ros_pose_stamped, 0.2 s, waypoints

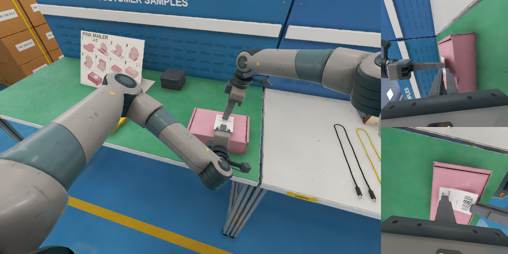R 732 14 89, 0 17 -98, -100 0 0, 0. L 640 16 100, 95 0 -31, -31 0 -95, 10. Base. Head 14 45. Camera 135 20 609, 68 17 -71, 24 -97 0
right_pose: {position: {x: 0.7315, y: 0.0136, z: 0.0891}, orientation: {x: -0.704, y: 0.705, z: 0.062, w: 0.061}}
right_gripper: {position: 0.0000}
left_pose: {position: {x: 0.6404, y: 0.0158, z: 0.1000}, orientation: {x: -0.572, y: 0.572, z: -0.417, w: 0.415}}
left_gripper: {position: 0.0101}
base: {forward: 0.0000, left: 0.0000, turn_left: 0.000}
head: {pan: 0.245, tilt: 0.787}

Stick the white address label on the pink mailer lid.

right_pose: {position: {x: 0.7317, y: 0.0136, z: 0.0857}, orientation: {x: -0.704, y: 0.706, z: 0.059, w: 0.058}}
left_pose: {position: {x: 0.6109, y: 0.0267, z: 0.1112}, orientation: {x: -0.573, y: 0.570, z: -0.416, w: 0.416}}
left_gripper: {position: 0.0092}
base: {forward: 0.0009, left: 0.0001, turn_left: 0.000}
